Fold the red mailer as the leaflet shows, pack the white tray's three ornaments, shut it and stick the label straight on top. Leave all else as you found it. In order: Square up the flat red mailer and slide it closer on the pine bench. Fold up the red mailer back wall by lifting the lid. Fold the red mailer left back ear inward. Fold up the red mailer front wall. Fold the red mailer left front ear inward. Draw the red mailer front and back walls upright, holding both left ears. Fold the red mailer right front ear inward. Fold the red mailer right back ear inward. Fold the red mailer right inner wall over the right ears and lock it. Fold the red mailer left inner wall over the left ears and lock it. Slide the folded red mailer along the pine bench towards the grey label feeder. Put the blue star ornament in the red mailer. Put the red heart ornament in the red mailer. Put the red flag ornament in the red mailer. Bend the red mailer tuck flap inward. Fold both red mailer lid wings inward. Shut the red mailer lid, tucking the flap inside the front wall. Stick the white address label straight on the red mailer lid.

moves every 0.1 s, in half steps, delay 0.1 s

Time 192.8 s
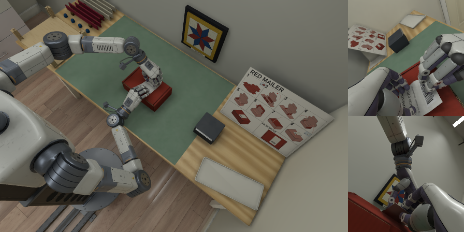C567 R471734386558541571526409532000t515543623i521553625m504553625r488549621l473552610e472737268 L481735397501600500416500554035t515478625i521428625m504428625r488427622l472425610e381683408

L496530498
L498526498
Lt501500500
hold
Li501499500
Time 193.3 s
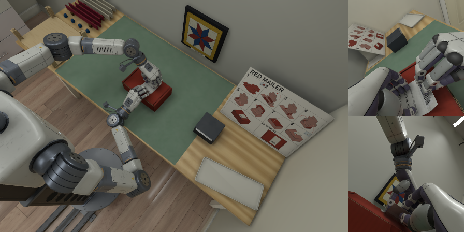C567 R471735386558541571526409532000t515541624i521552625m504553625r488551621l473552610e472737268 L480737397500600500416500554036t514479624i521428625m504428625r488427622l472425610e381684408

hold
R504494500493500507500t501507498i500497499m500498499r500499499e508498503
R507492505482500516500t501500500i500499500m500499500r500499500 Lt502500500
R509488507473500525500t500498500i500502500m500502500r500502500l500502500
R509490509466500528500t499496500i500504500m500505500r500504500l500505500
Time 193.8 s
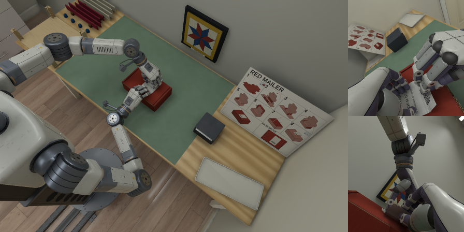C567 R472735387555549568531413538000t516540624i521553625m504553625r487552622l473552610e473737268 L480737397500600500416500554036t515479624i521428625m504428625r488427622l472425610e381684408

R507492509466500528500t499495500i500507500m500508500r500506499l500511500e515490528
R507492509466500528500t498494499r500509500l500507500e518486534 Li500499501
R507492507466500528500t499495499i500504500l500506500e517484538 L498518500t501497500i499500500
R505496507464500528500t498496499i500502500m500501500r500504501l500503500e515486542 Lt501493499i500503500m500501500
R502496502469500524500
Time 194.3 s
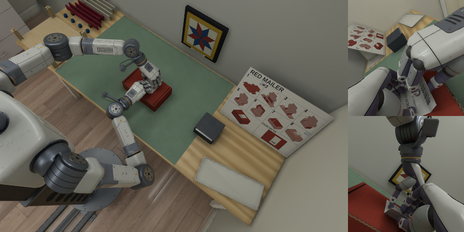C567 R473734388540576550549435559014t516531624i521560625m504561625r488561621l473561610e476734275 L480738397501600500416500554036t514479624i521428625m504428625r488427622l472425610e381685408

R497498496480500518500t498500500
R491496489489500511500 Lt501495500
R488496484493500505500t499502500 Lt500498500i500501500
R483494478493500505500 Lt500499500
R475494471495500505500
